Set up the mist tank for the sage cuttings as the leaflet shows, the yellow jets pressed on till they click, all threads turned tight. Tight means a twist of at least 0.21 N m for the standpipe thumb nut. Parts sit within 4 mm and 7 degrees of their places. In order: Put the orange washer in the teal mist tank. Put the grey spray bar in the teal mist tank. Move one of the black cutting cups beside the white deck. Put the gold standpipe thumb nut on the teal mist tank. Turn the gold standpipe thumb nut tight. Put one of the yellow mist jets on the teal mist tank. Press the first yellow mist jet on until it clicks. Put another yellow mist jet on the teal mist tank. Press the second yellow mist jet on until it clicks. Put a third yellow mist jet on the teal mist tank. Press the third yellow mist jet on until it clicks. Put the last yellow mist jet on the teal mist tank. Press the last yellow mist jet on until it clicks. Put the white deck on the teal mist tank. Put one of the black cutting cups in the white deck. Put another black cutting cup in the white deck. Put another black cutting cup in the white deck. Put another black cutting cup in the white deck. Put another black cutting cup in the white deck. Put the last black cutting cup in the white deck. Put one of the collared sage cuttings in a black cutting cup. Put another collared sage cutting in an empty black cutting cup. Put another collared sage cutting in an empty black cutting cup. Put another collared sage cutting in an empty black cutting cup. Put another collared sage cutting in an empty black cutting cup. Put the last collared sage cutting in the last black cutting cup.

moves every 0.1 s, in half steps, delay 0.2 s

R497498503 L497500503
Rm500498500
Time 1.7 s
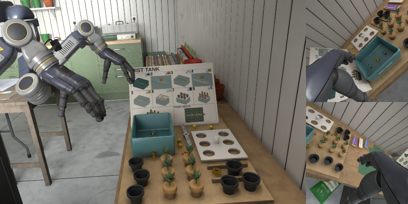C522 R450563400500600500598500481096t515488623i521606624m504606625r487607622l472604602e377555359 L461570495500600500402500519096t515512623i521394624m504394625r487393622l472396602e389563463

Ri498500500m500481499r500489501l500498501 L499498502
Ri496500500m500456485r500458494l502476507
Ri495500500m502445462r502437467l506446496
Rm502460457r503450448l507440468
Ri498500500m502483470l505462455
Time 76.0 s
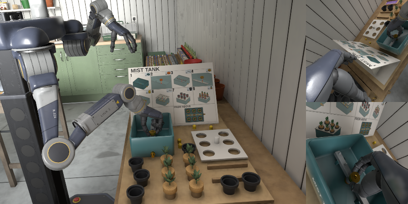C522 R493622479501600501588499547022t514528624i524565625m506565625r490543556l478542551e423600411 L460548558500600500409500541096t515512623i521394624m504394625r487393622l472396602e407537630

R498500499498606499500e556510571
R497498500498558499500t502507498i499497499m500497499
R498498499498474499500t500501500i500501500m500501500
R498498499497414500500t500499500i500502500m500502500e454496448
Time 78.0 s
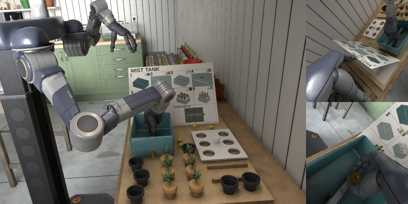C522 R493622479501600499456501590028t515526624i524568625m506568625r490540566l479539559e452578407 L461548558500600500409500541096t515512623i521394624m504394625r487393622l472396602e407537630

Rt500508498i499498500m500498499r500500497l500500498
Rt500510497i499498499m500498498
R498500499500524500500t501510497i499497499m500497499r500500497l501500497
R497500500500568500500t501511497i500496499m500496499r500500497e448526466
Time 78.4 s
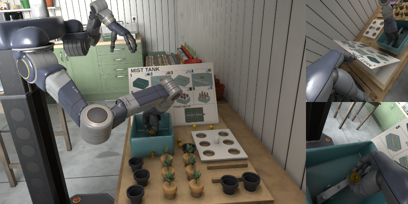C522 R493622479501600501441500581025t515526624i524566625m506565625r490540565l479539559e455576409 L460548558500600500409500541096t515512623i521394624m504394625r487393622l472396602e407537630

R496498499500596500500t501511497l501501498
R496498499500602500500t502513497i499495499m500495499r500500497l500500498
R497500500500596500500m500494498l500500498
R497500500500584500500t503513497i499494499m500493498r500501497l500500498e440532488
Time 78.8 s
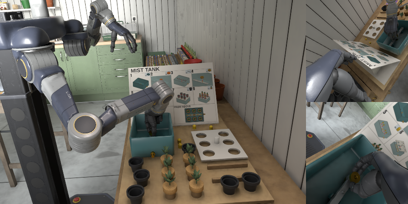C522 R493622479501600500480500598023t514528624i524565625m506565625r490540562l479540556e445581403 L461548558500600500409500541096t515512623i521394624m504394625r487393622l472396602e407537630

R497498500501572498500l500501498
R497498500500564500500r500501498l500501498
R497498500500562500500
R497500500498562499500i499494498r500501498l500501498
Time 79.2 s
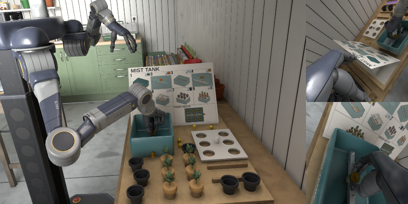C522 R493622479501600500543500590022t514528624i523565625m506565625r490541558l478540553e431589401 L460548558500600500409500541096t515512623i521394624m504394625r487393622l472396602e407537630

R497500500498566499500
R497500500500574500500
R498500499500586500500
R498498499499598502500e514538575
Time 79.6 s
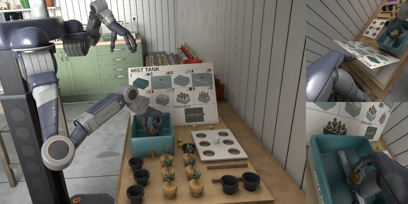C522 R493622479501600500580499559022t514528624i523565625m506565625r490542556l478541551e425597406 L460548558500600500409500541096t515512623i521394624m504394625r487393622l472396602e407537630

R498498499499604502500
R498500499497606500500e557512576
R498500499498558499500t502507499i500497499m500497499
R498498499498474499500t500501500i500501500m500501500
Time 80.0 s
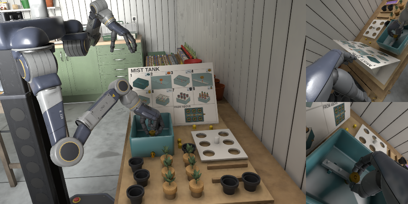C522 R493622479500600501600500493022t515528624i523565625m506565625r490542556l478542551e426605422 L460548558500600500409500540096t515512623i521394624m504394625r487393622l472396602e407537630

R497498497497414500500t500499500i500502500m500502500e458492443
R497500497497396500500t500498500i500503500m500503500
R498500499498400499500t500496500i500503500m500504500e486464422
R497500500500408500500i500503500
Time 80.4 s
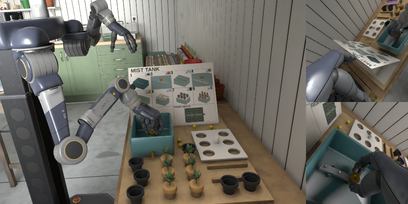C522 R493622479500600501599500488025t515526625i524566625m506565625r490542556l478542551e425605421 L461548558500600500409500541096t515512623i521394624m504394625r487393622l472396602e407537630

R498500499500420500500m500503500r500499502l500499501
R498500499500430500500r500499504l500499504
R500500497500436500500l500499503
R498498499500438500500r500499506l501499505
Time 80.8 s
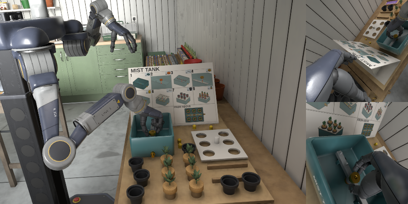C522 R493622479501600500578500563033t515523624i524570625m506570625r490542556l478541551e425596406 L461548558500600500409500540096t515512623i521394624m504394625r487393622l472396602e407537630

R498498499500438500500
R498500499499432502500r500500504l500500503
R498500499499422502500r500500502l500500502
R497500500502410501500r500500502
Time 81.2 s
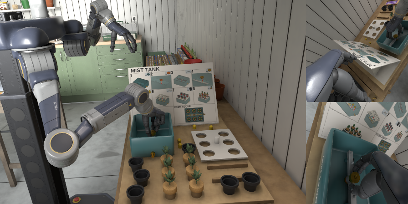C522 R493622479501600499540500592034t515523624i524571625m506571625r490540563l478540557e432588400 L460548558500600500409500541096t515512623i521394624m504394625r487393622l472396602e407537630

R497498500502400501500t500505500i500495500m500495500l501499502
R499498502500396500500e587452542
R499498502501418498500t500505500i500495500m500495500
R499498502501460498500t500501500i500499500m500499500
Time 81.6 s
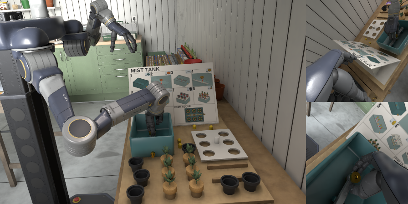C522 R493622479500600499475501597032t515523624i524570625m506570625r490540566l478539559e447580404 L461548558500600500409500541096t515512623i521394624m504394625r487393622l472396602e407537630

Rt500507498i500498499m500498499r500500499l500500499
R497498497500500500500t501512497i499496499m500496498r500500497l500500497
Rt501508498i499498499m500498499l501500497
R497500500500524500500t501509498i499497499m500497499r500500497
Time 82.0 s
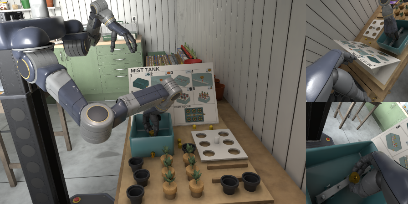C522 R493622479501600500441500581025t515526625i524566625m506566625r490540566l479539559e456575409 L461548558500600500409500541096t515512623i521394624m504394625r487393622l472396602e407537630

R496500499500568500500i500496499r500500497l501501497e449526464
R496498499500596500500t502511497i500495499m500496498
R496498499500602500500m500495498r500500497l500500498
R497500500501596498500t503513497i499494499r500500497l500500498
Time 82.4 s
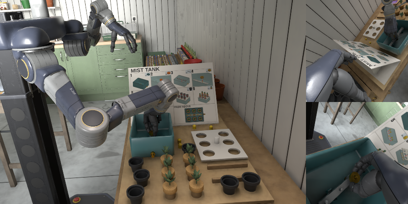C522 R493622479501600500462501592023t514527624i523565625m506565625r490540562l479539556e450578405 L461548558500600500409500541096t515512623i521394624m504394625r487393622l472396602e407537630

R497498500501584498500t503513497m499493498l500500498e439530487
R497498500500572500500r500501498l500501498
R497498500500564500500
R497498500501562498500m500494498r499501499l500501499
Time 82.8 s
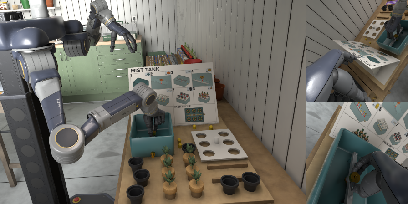C522 R493622479501600500531500595022t514528624i524565625m506565625r491540559l479540553e435586399 L460548558500600500409500540096t515512623i521394624m504394625r487393622l472396602e407537630

R497498500501562498500
R497500500500566500500
R499500502499576502500t503513497i499493498r500501499l500501499
R499498502497586500500
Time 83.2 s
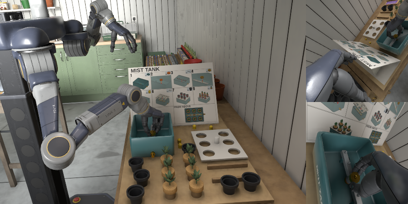C522 R493622479501600501572499569022t514528624i524565625m506565625r490541557l479541552e427593403 L461548558500600500409500541096t515512623i521394624m504394625r487393622l472396602e407537630

R498498499498596499500
R498498499498604499500t504513496i499494498r500502499e529530582
R498500499500608500500
R498498499498560499500t501507498i500497499m500497499r500501500
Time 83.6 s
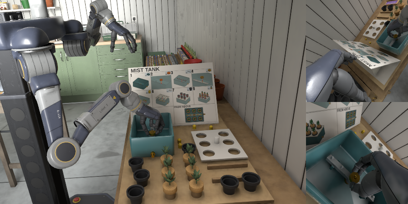C522 R493622479500600501599500513022t514528624i524565625m506565625r490542556l478542551e425603417 L460548558500600500409500541096t515512623i521394624m504394625r487393622l472396602e407537630

R498498499497472500500t499500500i500500501m500501500r500499500e491498480
R498498499497414500500t500498500i500501500m500502500e465488436
R497498497498396499500t500498500i500503500m500503500r500499500
R497500497500398500500t500497500i500504499m500504500e483462419
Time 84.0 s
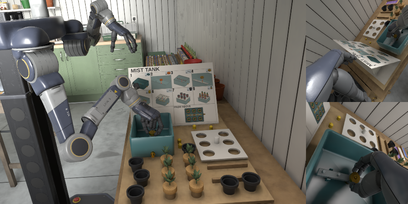C522 R493622479500600500598500479024t515527624i524565625m506565625r490543556l478542551e429605424 L461548559500600500409500541096t515512623i521394624m504394625r487393622l472396602e407537630

R497500500500408500500t500496500i500504500m500504500
R498500499500420500500r500499502l500499502
R498500499500430500500r500499506l501498505
R500498497500436500500r500499506l500499504
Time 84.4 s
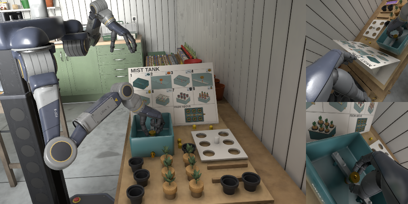C522 R493622479501600499586500551031t514524624i524570625m506569625r490542556l478542551e425597408 L460548558500600500409500540096t515512623i521394624m504394625r487393622l472396602e407537630

R500498500502440501500r500499503l500499502
R500500500502438501500r500500502l501498503
R498500499500432500500r500500502
R498500499500422500500t501500500
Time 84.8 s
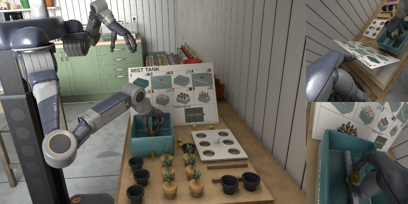C522 R493622479501600500551500586034t514522624i524571625m506571625r490540562l478540555e431588400 L460548558500600500409500541096t515512623i521394624m504394625r487393622l472396602e407537630

R497498500500408500500r500500502l500500501
R497498500500400500500t500505500i500495500m500496500r500500502l500501502e583456531
R497498500500396500500
R499498502500418500500i500495500m500496500
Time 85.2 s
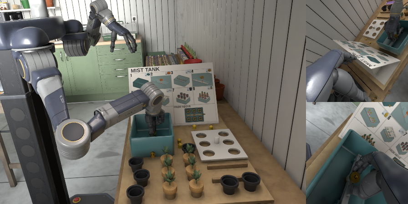C522 R493622479500600500494500600034t515522624i524571625m506571625r490540564l479538558e443581401 L460548558500600500409500541096t515512623i521394624m504394625r487393622l472396602e407537630

R499498502500462500500t500504500i500496500m500496500
Rt500502500i500499500m500499500
R497500497501500498500t501508498i499497499m500498499r500500498l500500498
R497500497t501513496i499494498m500496498r500500497
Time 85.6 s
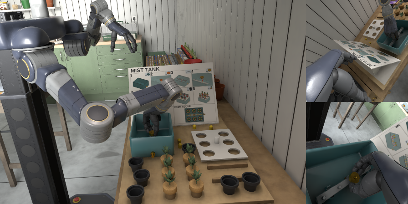C522 R493622479500600500441500581025t515526624i524566626m506566625r490540566l479539559e456574409 L461548558500600500409500541096t515512623i521394624m504394625r487393622l472396602e407537630

R498500499500500500500l501500497
R497500500500524500500t502514497i499492498m500494498r500500497e486504486
R496498499500566500500t502513497r500500497l501501497
R496498499500594500500
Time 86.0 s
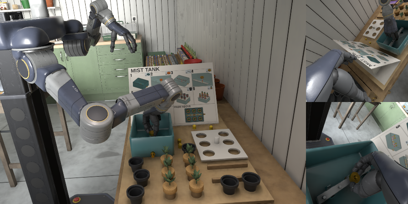C522 R493622479501600500441500581022t514528624i524565625m506565624r491540563l479539557e456574409 L461548558500600500409500541096t515512623i521394624m504394625r487393622l472396602e407537630

R497500497500602500500i499493498r499500497l500500498e420536462
R498500499501596498500l500500498
R498500499501584498500r500501497l500500498
R497498500500574500500
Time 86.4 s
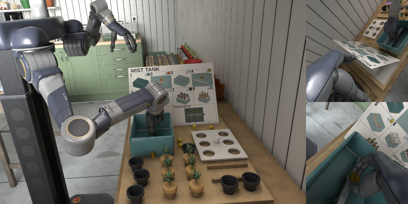C522 R493622479500600500499500600022t513528624i524565625m506565624r490540560l479540554e442581400 L460548558500600500409500541096t515512623i521394624m504394625r487393622l472396602e407537630

R497498500500566500500t504513497l500501499
R498498499500560500500
R498498499500560500500r499501499l500501499
R497500500500568500500
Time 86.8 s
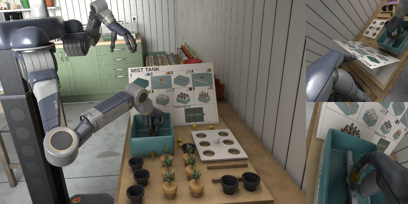C522 R493622479500600500554500584022t514528624i524565625m506565624r491541557l479540552e431588399 L461548558500600500409500541096t515512623i521394624m504394625r487393622l472396602e407537630

R497500500500576500500
R497498500500586500500e497546562
R497498500500596500500
R500500500500604500500e532534585
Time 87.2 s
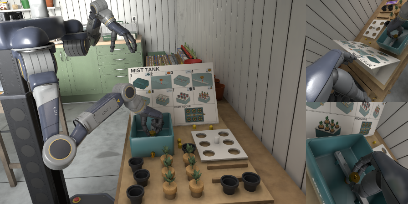C522 R493622479500600500588500547022t515528624i524565625m506565624r490542556l478541551e426597407 L460548558500600500409500541096t515512623i521394624m504394625r487393622l472396602e407537630

R498500499498606499500
R497498500498558499500t501507498i499496499m500498499
R498498499498474499500t499500500i500501500m500501500e489496481
R498500499499414502500t500499500i500502500m500501500
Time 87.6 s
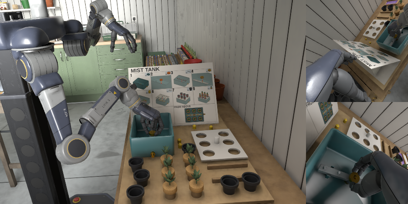C522 R493622479500600501596500473022t515528624i524565625m506564624r490542556l478541551e431604425 L460548558500600500409500541096t515512623i521394624m504394625r487393622l472396602e407537630

R497498497499396502500t500498500i500503500m500503500e468472418
R498498499500398500500t500497500i500503500m500504500
R497500500500408500500t500496500i500503500m500504500
R498500499500420500500r500499502l500499502e513448439
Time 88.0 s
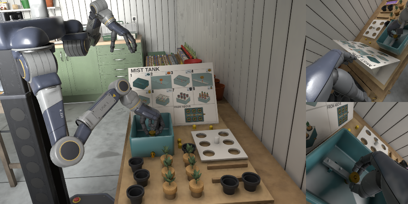C522 R493622479500600499598500518026t514526624i524568625m506567625r490542556l478541551e426601415 L460548558500600500409500541096t515512623i521394624m504394625r487393622l472396602e407537630

R498500499500430500500t501498500r500499504l500499503
R498500499502436501500i500501500
R500498500502440501500r500499506l501499505
R500498500500438500500
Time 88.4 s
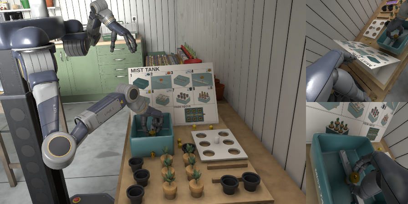C522 R493622479501600499569500572033t514523624i524571626m506571625r490541558l478540553e428591401 L461548558500600500409500541096t515512623i521394624m504394625r487393622l472396602e407537630

R498500499500432500500r500500504l501499504
R498500499500422500500r500500502
R498498499500410500500r500500502
R497498500500400500500t500505500i500495500m500496500
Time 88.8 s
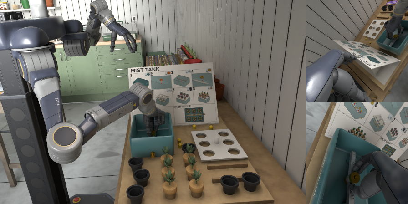C522 R493622479500600499527501596034t515522624i524571626m506571625r490540564l479539558e436583398 L460548558500600500409500541096t515512623i521394624m504394625r487393622l472396602e407537630

R497498500500396500500e586458546
R499498502502418501500i500494500m500496500
R499498502503460500500t500504500i500496500m500496500
Rt500504499i500498499m500499500r500500499
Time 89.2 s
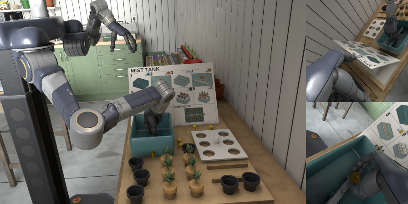C522 R493622479501600499465501594029t515525624i524569626m506569625r490540566l479539559e452575405 L461548558500600500409500541096t515512623i521394624m504394625r487393622l472396602e407537630

Rt501510498i499496499m500498499r500500497l500501498
Rt501514496i499494498m500496498l501500497
Rr500500497l501500497
Rt502519494i499490497m500492497r500500497l501500498
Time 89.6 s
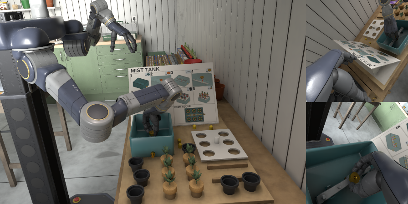C522 R493622479501600501441500581024t515527624i524565625m506565625r490540565l479539559e456573408 L460548558500600500409500541096t515512623i521394624m504394625r487393622l472396602e407537630

R497498500t504532487i498483494m499486494r500500497l500500498
R497498500500508500500t506543478i497477491m499480491r500500497l500500498
R496498499498542499500t507543478r500500497l500501498e469512475
R496498499498580499500t507544478i495477491m500481491l500501498
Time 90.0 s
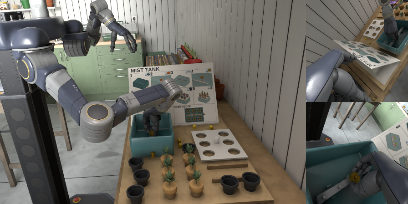C522 R493622479501600500442500581020t514529624i524564625m506564624r490540561l479539555e456573408 L461548558500600500409500541096t515512623i521394624m504394625r487393622l472396602e407537630

R496498499500598500500t509543477r500501498l500501498e424532454
R497498497503598500500t510544477
R498500499503588500500
R498500499500578500500t510543477m497479490r500501499l500501499
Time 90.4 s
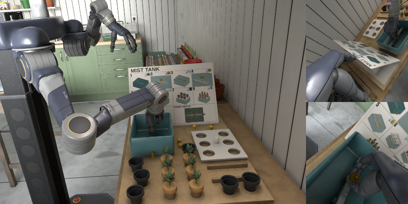C522 R493622479501600499496501600020t512529624i523563625m508564624r490540558l479540552e445578401 L460548558500600500409500541096t515512623i521394624m504394625r487393622l472396602e407537630

R498498499500570500500
R498498499501562498500t510542479i498478491m498480491l500501499e468522502
R498498499501558498500m501482491r499501499
R498498499500560500500
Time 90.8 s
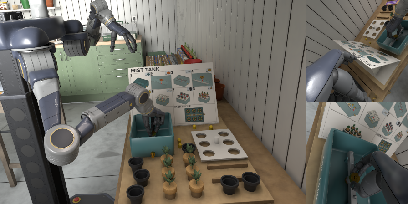C522 R493622479500600500551500586020t513529624i522564625m504563624r490541557l478541551e433585398 L460548558500600500409500541096t515512623i521394624m504394625r487393622l472396602e407537630

R498498499500566500500
R497498500500570500500t511540481r500501499
R500498500500572500500t512539481i496480492
R500498500500570500500t514538482
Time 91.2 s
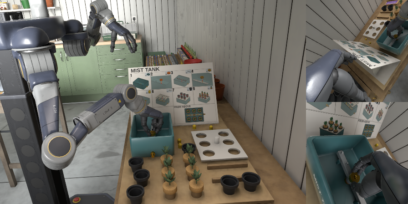C522 R493622479501600500584499554019t510530623i525563625m508565625r490542556l478542551e427592402 L461548558500600500409500541096t515512623i521394624m504394625r487393622l472396602e407537630

R500498497498568499500t515538482e515530555
R500498497500568500500t517538483i496482493
R500498497500568500500t518537483
R499498494499564502500e536508552
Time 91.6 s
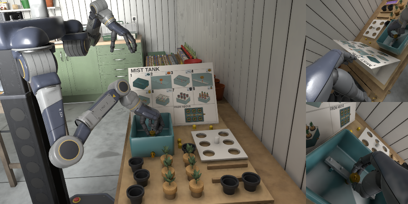C522 R493622479501600500600499505019t507530623i525562625m508565625r490543556l478542551e427601414 L460548558500600500409500540096t515512623i521394624m504394625r487393622l472396602e407537630

R499498492497542500500t513535483i496486494
Rt510527489i497490496m497482493
R499498489500506500500t504510498i499497499m498494498
Rt500499500i500501500m500501500
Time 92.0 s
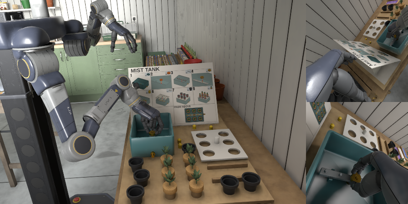C522 R493622480501600500595499470019t513530624i524560625m509567625r490543556l478542551e433603424 L461548559500600500409500540096t515512623i521394624m504394625r487393622l472396602e407537630

Rt501498500i500502500m500502500
Rt501497500i500503500m501502500
R498500493t500497500i500503500m500503500
Rt501493500i499507500m499505500r500500503l500499504
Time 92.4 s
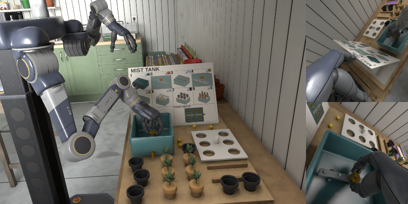C522 R493622480501600500595499469025t513527624i525564625m509570626r490543556l478542551e433603425 L460548558500600500409500541096t515512623i521394624m504394625r487393622l472396602e407537630

Rt501495500i499507500m498502500r500499503l500499503
Rt501498500i498505500m498499500r500498507l501498505
Ri499501500r500499503l500500503
R500500500500494500500t501501500r500500502l500501503
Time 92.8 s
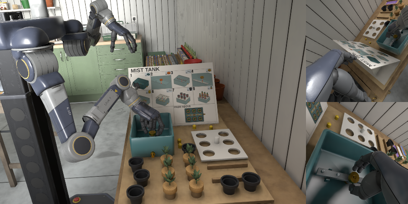C522 R493622479501600500595499468036t514521624i525571625m507573626r490542559l478541554e433603425 L460548558500600500409500541096t515512623i521394624m504394625r487393622l472396602e407537630

R498500499500470500500r500500502l500500502
R498498499500444500500e472492455
R497498497500434500500r500500502
R497498497500438500500r500500502l501500501e481478444
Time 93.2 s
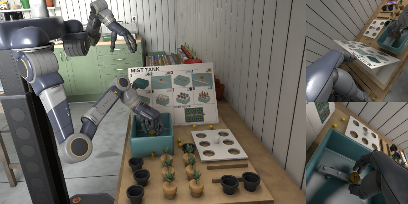C522 R493622479500600500599500484035t515522624i524571625m507572626r490541563l478540557e431603423 L461548558500600500409500541096t515512623i521394624m504394625r487393622l472396602e407537630

R498498499501462498500r500500502
R498498499501486498500
Rr500499501l500499501
hold
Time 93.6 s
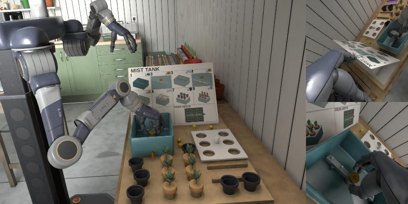C522 R493622479501600500598499520034t515522624i524571625m507572626r490541565l479540559e427600412 L460548558500600500409500541096t515512623i521394624m504394625r487393622l472396602e407537630

hold
R501500498
R503502500t500503500i500496500m500495500
Rt500511500i500489500m500489500
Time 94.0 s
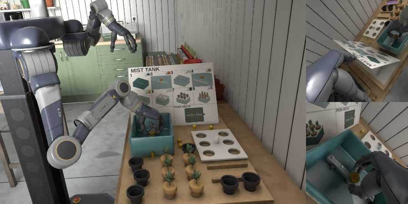C522 R493622479501600500598499520034t515522624i524571625m507572626r490540566l478539559e427600412 L460548558500600500409500541096t515512623i521394624m504394625r487393622l472396602e407537630

Rt501511498i499495499m500494498r500500499l501500499
Rt502525492i498490497m499490495r500500497l501501498
Rt505539481i498485493m499484490l501500497
R501498498500500500500t505541479i498482492m499482490r500500497l501500497
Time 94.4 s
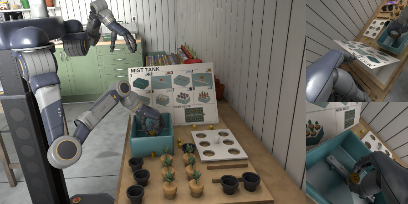C522 R493622479501600500598499520024t515526624i523565625m507565625r490540565l479539559e427600412 L460548558500600500409500541096t515512623i521394624m504394625r487393622l472396602e407537630

R501498498500504500500t504542479i497479492m499479490r500500497l501500498
R501496498500520500500i497480493r500500497l500500498
R501496498498536499500r500500497l500500498
R500498497500544497500l500500498
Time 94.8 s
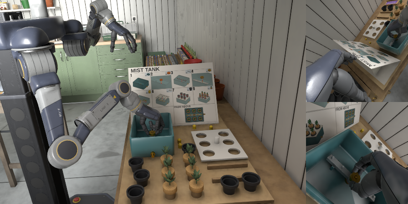C522 R493622479500600500598500517020t516529624i523563624m507564624r490540561l479539556e427600413 L460548558500600500409500541096t515512623i521394624m504394625r487393622l472396602e407537630

R501498496501548498500t507542478i497482493r500501497l500501498
R501498496500548500500e527506537
R499498494500544500500
R499498492498528499500t514541478i497484493m497476488r500501499l500501499
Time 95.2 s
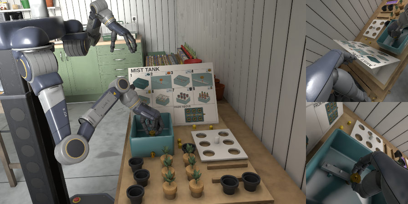C522 R493622480500600501599500485019t509530623i524561624m507566625r490540558l479540553e429603420 L460548559500600500409500540096t515512623i521394624m504394625r487393622l472396602e407537630

R499498492498512499500t513532487i497489495m498481492
Rt506511498i499497499m501493498
Rt500499500i499501500m504502500r500499500l500499501
Rt500497500i499501500m502503500
